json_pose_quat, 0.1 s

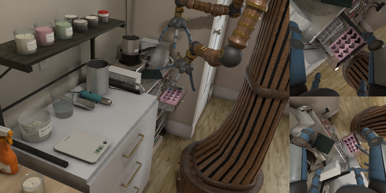R 458 -368 392, 0 0 -100, 0 100 0, 195, tips 0 -110 179, 109 0 179, 0 109 179, -109 0 179. L 416 -128 198, 31 -18 -93, -24 -96 11, 195, tips 0 110 179, 143 0 160, 0 -110 179, -139 0 164. Camera 453 1532 992, 9 -86 -50, -99 -14 8
{"right": {"position": [0.458, -0.368, 0.392], "rotation": [0.001, 0.000, -1.000, -0.001], "gripper": 0.195, "thumb": [0.000, -0.110, 0.179], "index": [0.109, 0.000, 0.179], "middle": [0.000, 0.109, 0.179], "ring": [-0.109, 0.000, 0.179]}, "left": {"position": [0.416, -0.128, 0.198], "rotation": [0.076, 0.977, -0.110, 0.168], "gripper": 0.195, "thumb": [0.000, 0.110, 0.179], "index": [0.143, 0.000, 0.160], "middle": [0.000, -0.110, 0.179], "ring": [-0.139, 0.000, 0.164]}}

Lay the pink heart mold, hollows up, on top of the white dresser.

{"right": {"rotation": [0.000, 0.000, -1.000, -0.001]}, "left": {"position": [0.413, -0.161, 0.174], "rotation": [0.084, 0.974, -0.115, 0.177], "index": [0.147, 0.000, 0.156], "ring": [-0.143, 0.000, 0.160]}}
